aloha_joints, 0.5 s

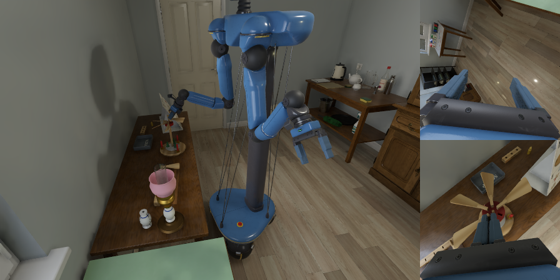R joints 8 -14 127 -19 -82 -149, 430 -339 1056, 44 -39 -81, -67 -74 0, 7. L joints 92 6 140 0 -103 99, 68 649 1229, -2 68 -74, 17 -72 -67, 94. Torso joints 844. Base. Camera 601 1096 1668, -27 -82 -50, -94 33 -5
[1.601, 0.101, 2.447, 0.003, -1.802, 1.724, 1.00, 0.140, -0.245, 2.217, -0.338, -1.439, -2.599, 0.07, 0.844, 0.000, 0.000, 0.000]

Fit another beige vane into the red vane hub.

[1.600, 0.101, 2.447, 0.003, -1.802, 1.724, 1.00, 0.173, -0.251, 2.188, -0.327, -1.399, -2.609, 0.00, 0.844, 0.000, 0.000, 0.000]
